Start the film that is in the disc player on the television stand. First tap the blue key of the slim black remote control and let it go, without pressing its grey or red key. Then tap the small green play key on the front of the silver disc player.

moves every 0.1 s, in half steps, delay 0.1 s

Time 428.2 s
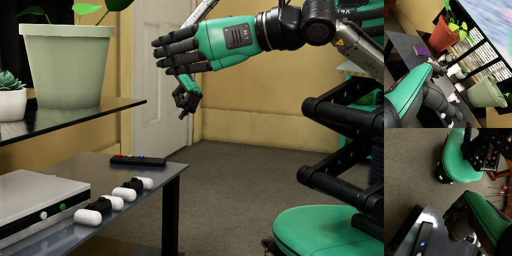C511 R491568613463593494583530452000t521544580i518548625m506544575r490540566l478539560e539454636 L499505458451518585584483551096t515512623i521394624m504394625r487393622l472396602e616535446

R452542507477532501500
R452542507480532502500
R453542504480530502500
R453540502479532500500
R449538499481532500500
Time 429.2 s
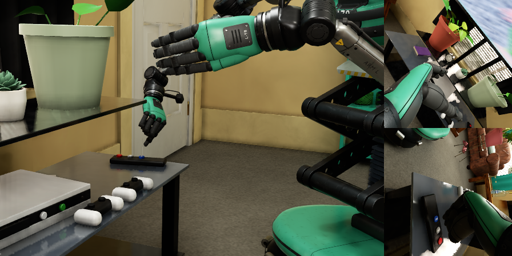C511 R465588613458589485542504409000t521544580i518548625m506544575r490540566l478539560e530486628 L499506458451518585584483551096t515512623i521394624m504394625r487393622l472396602e616535446

R488508495
hold
hold
hold
hold
R503504501
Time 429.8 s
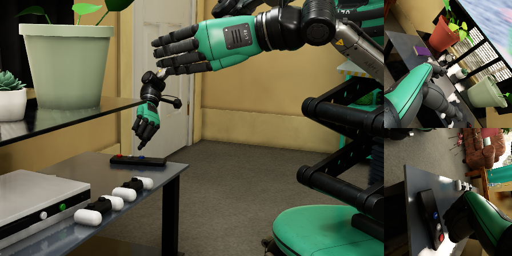C511 R463590612457589485538503408000t521544580i518548625m506544575r490540566l478539560e529488627 L499505458451518585584483551096t515512623i521394624m504394625r487393622l472396602e616535446

R505510503
R508518504500502500500
R508524504
R505522503
R503518501
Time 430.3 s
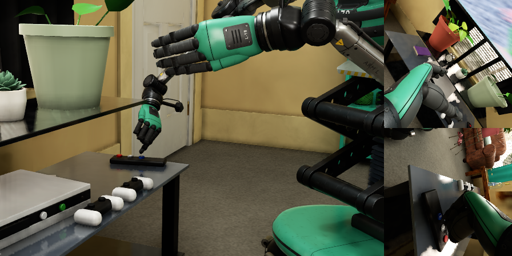C511 R464593613457589485538503407000t521544580i518548625m506544575r490540566l478539560e529491626 L499505458451518585584483551096t515512623i521394624m504394625r487393622l472396602e616535446

R500512500
R500510500
hold
Ri499501500
hold
hold
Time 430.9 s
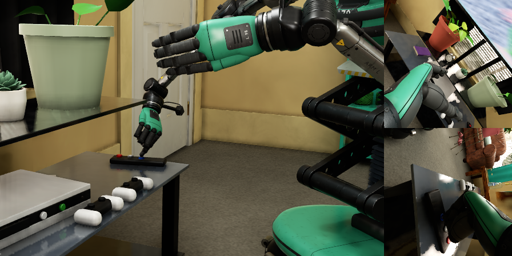C511 R465595613457589485538502407000t521544580i517546624m506544575r490540566l478539560e529493625 L499506458451518586584483551096t515512623i521394624m504394625r487393622l472396602e616535446

R500504500i499503501
R501498497500500500500
R506490486496504501500
R512482471492510502500
R519482454489516505500
R523486440485520507500i500499500
